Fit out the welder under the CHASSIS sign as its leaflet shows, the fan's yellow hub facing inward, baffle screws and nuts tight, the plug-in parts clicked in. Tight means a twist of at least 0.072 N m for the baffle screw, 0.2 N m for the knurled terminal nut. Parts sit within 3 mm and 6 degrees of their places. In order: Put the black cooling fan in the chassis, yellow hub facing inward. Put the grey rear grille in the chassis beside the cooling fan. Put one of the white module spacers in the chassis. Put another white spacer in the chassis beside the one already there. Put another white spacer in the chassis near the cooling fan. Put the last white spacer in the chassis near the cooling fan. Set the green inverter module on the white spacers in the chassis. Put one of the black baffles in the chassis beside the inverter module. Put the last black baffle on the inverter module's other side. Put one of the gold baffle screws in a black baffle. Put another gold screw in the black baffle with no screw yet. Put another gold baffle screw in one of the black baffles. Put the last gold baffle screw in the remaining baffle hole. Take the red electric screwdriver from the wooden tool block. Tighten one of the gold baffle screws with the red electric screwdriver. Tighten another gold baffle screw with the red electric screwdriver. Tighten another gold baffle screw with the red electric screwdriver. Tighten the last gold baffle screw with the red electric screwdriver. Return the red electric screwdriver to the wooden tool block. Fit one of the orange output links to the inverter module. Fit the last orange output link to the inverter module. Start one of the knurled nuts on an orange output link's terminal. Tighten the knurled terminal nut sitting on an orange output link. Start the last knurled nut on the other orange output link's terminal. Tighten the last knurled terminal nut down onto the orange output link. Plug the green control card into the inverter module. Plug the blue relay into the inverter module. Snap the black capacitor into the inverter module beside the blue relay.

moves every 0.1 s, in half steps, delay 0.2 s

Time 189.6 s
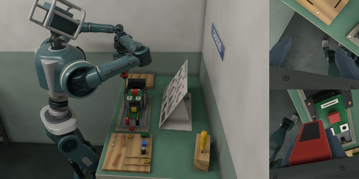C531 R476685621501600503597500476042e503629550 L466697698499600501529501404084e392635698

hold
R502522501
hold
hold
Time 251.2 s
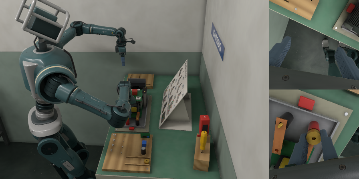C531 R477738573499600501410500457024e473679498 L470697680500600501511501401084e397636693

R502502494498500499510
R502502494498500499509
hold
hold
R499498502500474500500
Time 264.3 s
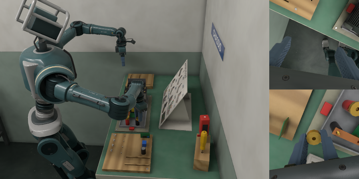C531 R494729560499600500437499578025e478659490 L470697680500600501511501401084e397636693

R494508542500452500500e511498541
R496516528501470498500e506506529
R497516512500486500500
hold
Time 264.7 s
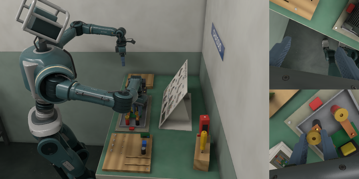C531 R493730570499600500412499547025e480659498 L470697680500600501511501401084e397636693

hold
hold
R502512501
R502524501
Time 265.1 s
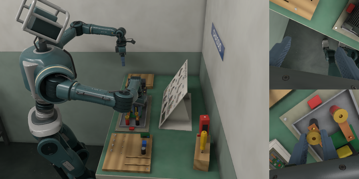C531 R493731571499600500410499544025e480659499 L470697680500600501511501401084e397636693

R500522500
R500516500
R500516500
R500516500
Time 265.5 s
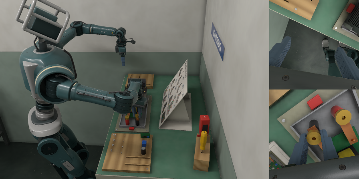C531 R493735571499600500410499544025e480661499 L470697680500600501511501401084e397636693

R500510500
hold
hold
R500502500500548500500
R502502499500596500500
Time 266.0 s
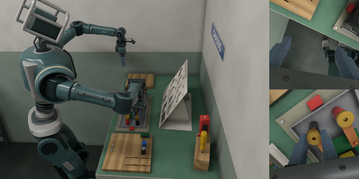C531 R493737571499600500410499544025e480662500 L470697680500600501511501401084e397636693

R502502499500614500500
R502502499500616500500
R501502498500616500500
R501502498499618502500
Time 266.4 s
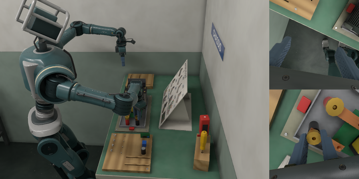C531 R493737571499600500456499590024e479664499 L470697680500600501511501401084e397636693

R501502498499620502500
R502502499500618500500
R502502499500616500500
R502502499500616500500
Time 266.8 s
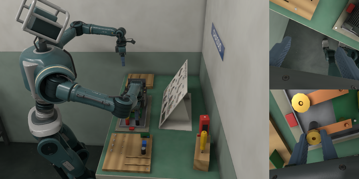C531 R493737570499600501541500591024e478667498 L470697680500600501511501401084e397636693

R502502499498616499500
R502502499498616499500
R502502499500618500500
R502502499500616500500
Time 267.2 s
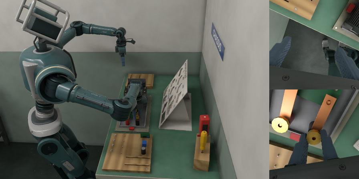C531 R493737570499600501596500529024e477670498 L470697680500600501511501401084e397636693

R502502499500618500500
R502502499500618500500
R502502499499618502500e495512503
R502502499499616502500
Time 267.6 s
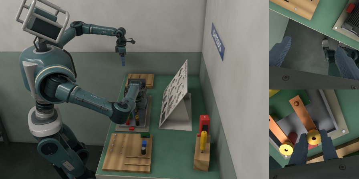C531 R492737570500600501584500446024e475674497 L470697680500600501511501401084e397636693

R502502499500620500500
R502502499500620500500
R502502499499618502500
R503502497498616501500
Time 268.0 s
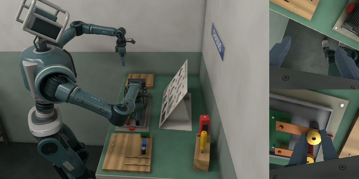C531 R492737571500600501512501401024e474677498 L470697680500600501511501401084e397635693

R503502497498618499500
R503502497498620499500
R503502497498618501500
R503502497498608501500
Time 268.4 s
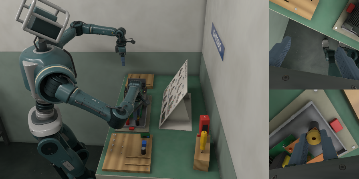C531 R492737571500600501432500427024e472682499 L470697680500600501511501401084e397635693

R501502496498568501500
R501502496498526501500
hold
hold
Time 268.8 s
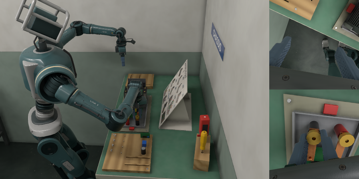C531 R493737571500600500402500480024e470685499 L470697680500600501511501401084e397635693

R501502496498500501510
R501502496499500502509
R501500498500500500500
hold
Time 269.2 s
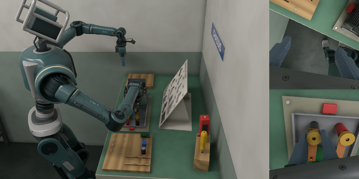C531 R493738571499600500402499481033e470685499 L470697680500600501511501401084e397635693

R498500499500492500500
R500500500500450500500
R500500500500406500500
R500498500500386500500
